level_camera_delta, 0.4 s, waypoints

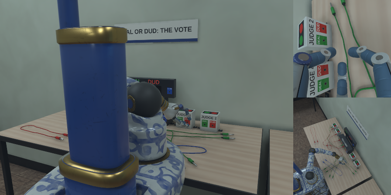R 201 404 1221, 76 61 20, -59 79 -16, 26, tips 0 -21 147, 18 10 147, -18 10 147. Base. Camera 489, 0 21 98, 100 2 0

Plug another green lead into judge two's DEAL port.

R636519474498552525501t500500500i500500500m500500501 B500500500
